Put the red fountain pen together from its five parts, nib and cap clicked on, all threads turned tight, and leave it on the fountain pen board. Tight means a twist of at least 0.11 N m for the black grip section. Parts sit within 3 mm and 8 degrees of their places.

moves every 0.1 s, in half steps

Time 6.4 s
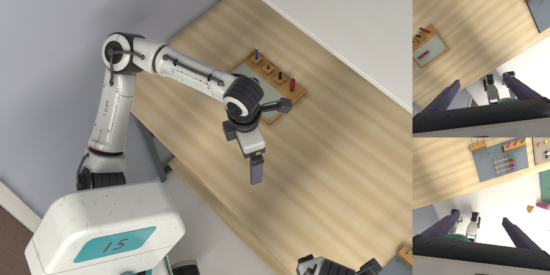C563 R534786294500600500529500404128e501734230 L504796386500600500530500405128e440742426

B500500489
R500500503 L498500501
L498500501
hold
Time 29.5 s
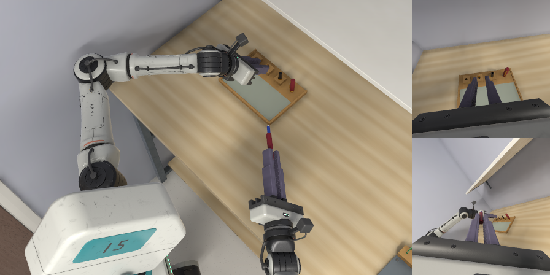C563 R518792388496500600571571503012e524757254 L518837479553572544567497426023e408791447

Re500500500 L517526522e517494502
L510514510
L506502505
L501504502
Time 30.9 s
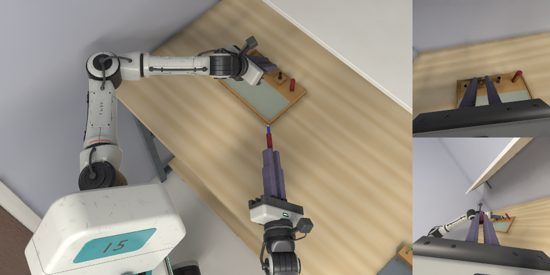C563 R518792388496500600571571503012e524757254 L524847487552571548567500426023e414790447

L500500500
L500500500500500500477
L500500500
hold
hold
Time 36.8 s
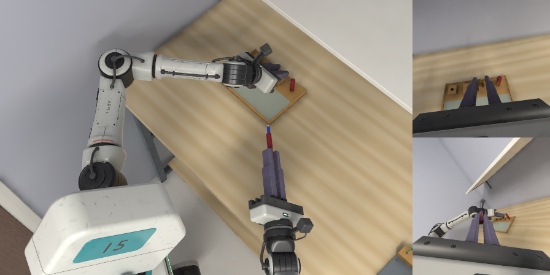C563 R518792388496500600571571503012e524757254 L532844478552571548568501427023e423788447

L500524497
L499514498
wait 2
L500500500500500500478
hold
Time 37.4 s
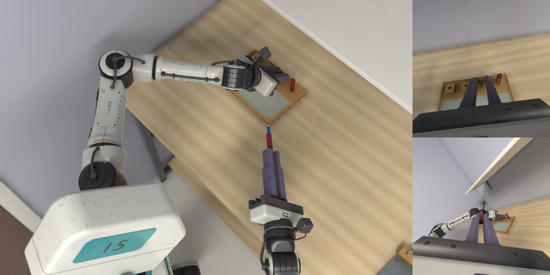C563 R518792388496500600571571503012e524757254 L532847478552571548568500427023e423789447

hold
hold
hold
hold
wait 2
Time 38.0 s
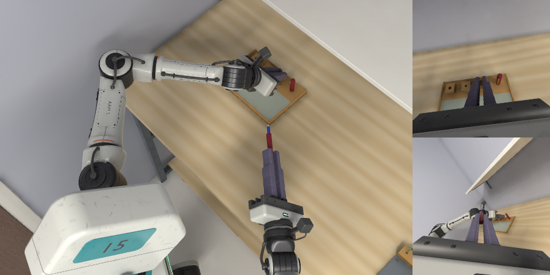C563 R518792388496500600571571503012e524757254 L532847478552571548568500427009e423789447

L500488500
L499476498
L491472489492502499500
L483474478479502499500
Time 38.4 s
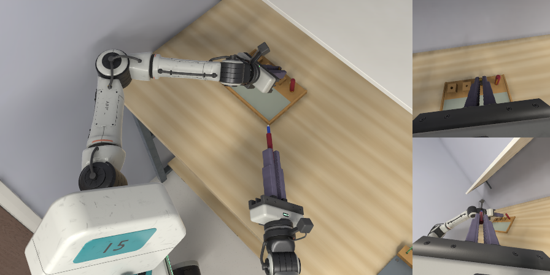C563 R518792388496500600571571503012e524757254 L531842476553572544567496426009e421789447

L470470465466502496500
L464464452458504494500
L466458443452506494500
L477454437451506495500
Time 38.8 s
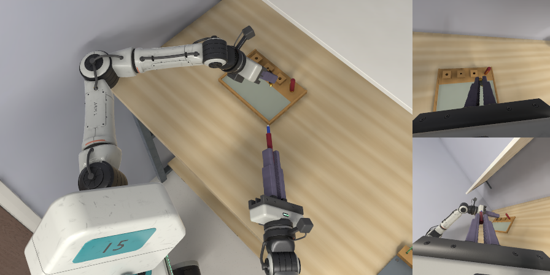C563 R518792388496500600571571503012e524757254 L524833465557580518564470430009e412789447

L485452434451504495500
L489450430451504495500
L492446430450506493500
L495444431450506493500
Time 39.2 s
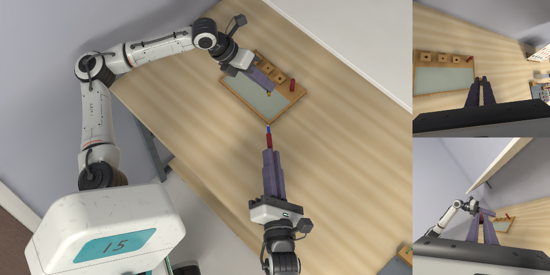C563 R518792388496500600571571503012e524757254 L522822450562578486560442444009e409788447

L495444431451504495500
L492444430451504495500
L491442432450506493500
L492442433450506493500
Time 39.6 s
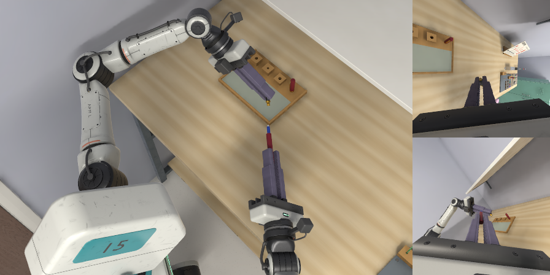C563 R518792388496500600571571503012e524757254 L520811436564566460556425465009e408789446

L493440435451504495500
L493440435452504494500
L493444435455506494500
L494450439461504495500
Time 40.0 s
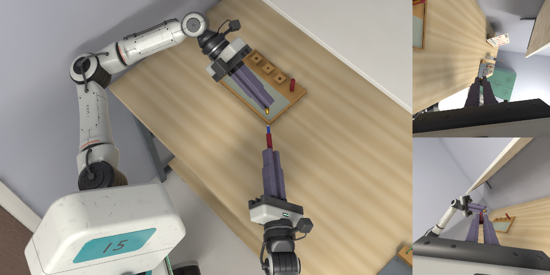C563 R518792388496500600571571503012e524757254 L519796420564542436551414495009e406789446

L496468452475502497500
L499490466
L501500479497502500500
L500500490
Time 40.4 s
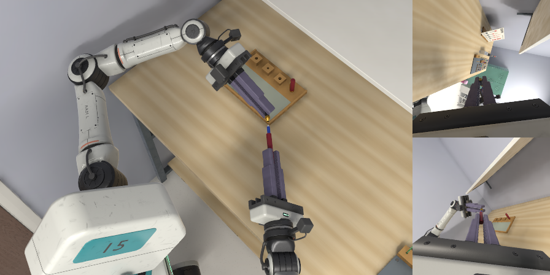C563 R518792388496500600571571503012e524757254 L519794414564536432550413502009e404790446

L499500496
hold
hold
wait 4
L501500492
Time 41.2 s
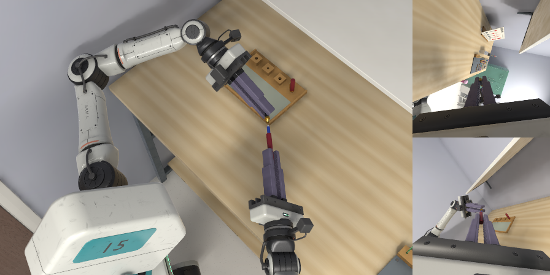C563 R518792388496500600571571503012e524757254 L519794413564536432550413502009e404790446

L501500484
L500500480
L500500477
L502500473497502500500
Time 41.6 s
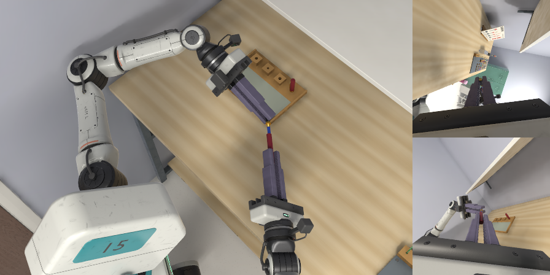C563 R518792387496500600571571503012e524757253 L519794409565536433550413502009e404790446

L500500464
L500500460
L500500460500504500500
L499500463
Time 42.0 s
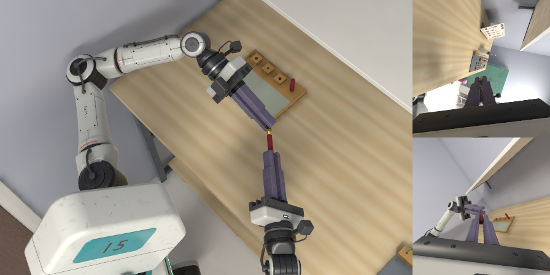C563 R518792387496500600571571503012e524757253 L519794405565535432550413502009e403790446

L500500467
hold
L499502483
hold
hold
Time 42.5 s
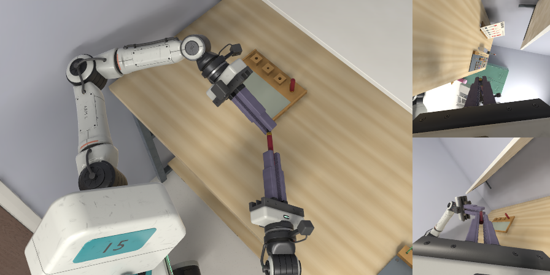C563 R518792386496500600571571502012e524757252 L519794402565535432549413502009e403790446

L500502477498506501500
L500502470
L500502470497506500500
hold
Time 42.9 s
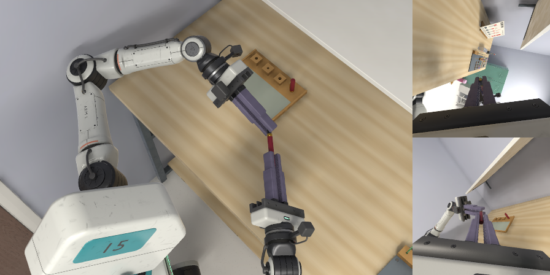C563 R518792386496500600571571502012e524757252 L519794402565535432549413502009e403790446

hold
hold
R497498515498498544500 L497502480
R497500515498498590500 L499502486498504501500
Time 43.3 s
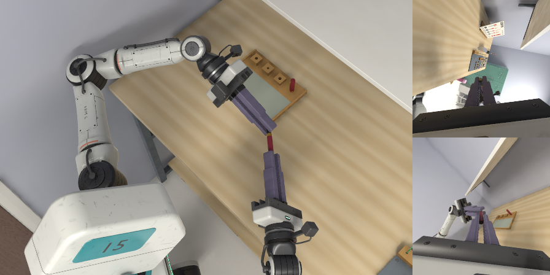C563 R518792386496501600553585502012e525760251 L519794402565534432549413503009e403790446

R498500514499500604500 L500500490
R497498512497500605500 L498500494501502502500
R497498510497500605500 L498500497
R498500507497500605500 L499500498
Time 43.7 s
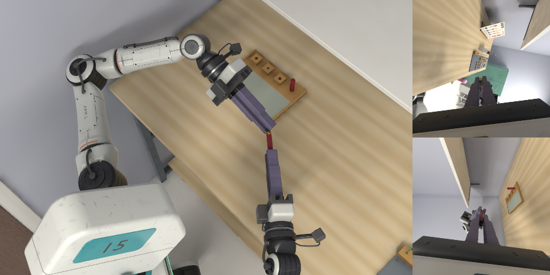C563 R518792387496500600476597499012e530773247 L519793403564535432550413502009e403790446

R499500506499500607500
R500500503497500608500 L500502497500500500500
R500498503496500606500
R500498503497500605500
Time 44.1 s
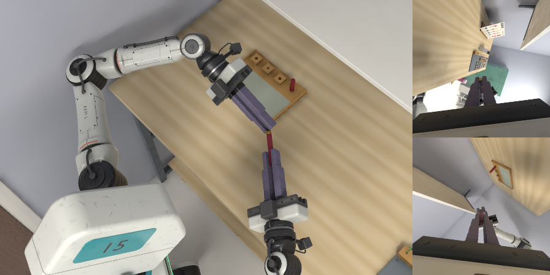C563 R518792387496500600419558497012e531783246 L519793403565535432550413502009e403790446

R500500503497500605500
R500500503497500605500
R500498503497500605500
R498498501496500606500
